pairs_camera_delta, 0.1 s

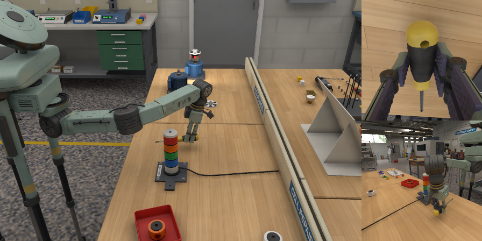R 38 74 1471, -22 87 44, 11 47 -87, 32. Base. Camera 848, -2 -87 -49

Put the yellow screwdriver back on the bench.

position x=+1 y=+21 z=+14 rotation rx=+0.5 ry=-0.6 rz=+0.6 grip=-8 | base forward=+0 left=+0 turn_left=+0.0
